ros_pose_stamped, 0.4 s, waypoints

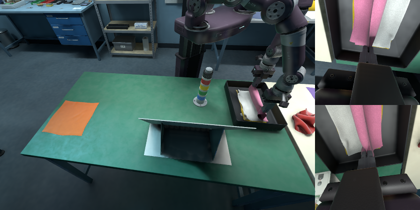R 523 -53 894, 1 0 -100, 66 76 1, 2. L 370 82 892, 0 0 -100, -65 -76 -1, 2. Base. Camera 639 -771 1503, -57 31 -76, 52 85 -4
right_pose: {position: {x: 0.5228, y: -0.0530, z: 0.8938}, orientation: {x: 0.350, y: 0.937, z: 0.002, w: 0.003}}
right_gripper: {position: 0.0023}
left_pose: {position: {x: 0.3701, y: 0.0820, z: 0.8920}, orientation: {x: -0.938, y: 0.347, z: -0.001, w: 0.003}}
left_gripper: {position: 0.0023}
base: {forward: 0.0000, left: 0.0000, turn_left: 0.000}

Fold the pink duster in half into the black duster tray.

right_pose: {position: {x: 0.5048, y: -0.0747, z: 0.8696}, orientation: {x: 0.349, y: 0.937, z: 0.002, w: 0.004}}
right_gripper: {position: 0.0013}
left_pose: {position: {x: 0.3527, y: 0.0604, z: 0.8681}, orientation: {x: -0.938, y: 0.348, z: -0.001, w: 0.002}}
left_gripper: {position: 0.0017}
base: {forward: 0.0001, left: 0.0002, turn_left: 0.000}
